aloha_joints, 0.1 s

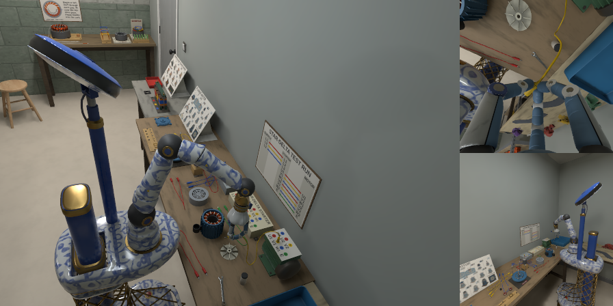R joints -15 17 -44 107 2 63 59, 407 -185 268, -12 -13 -98, 6 -99 12, 4, tips 0 -13 144, 6 7 143, -5 7 142. Torso joints 585. Base. Camera -32 -887 1302, 37 72 -59, 92 -38 11
[-0.261, 0.289, -0.759, 1.873, 0.028, 1.108, 1.024, 0.03, 0.000, -0.013, 0.144, 0.006, 0.007, 0.143, -0.005, 0.007, 0.142, 0.585, 0.000, 0.000, 0.000]

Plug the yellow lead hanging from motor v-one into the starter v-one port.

[-0.330, 0.211, -0.731, 1.906, 0.089, 1.010, 1.134, 0.07, 0.000, 0.007, 0.132, -0.014, -0.008, 0.125, 0.014, -0.008, 0.126, 0.585, 0.000, 0.000, 0.000]
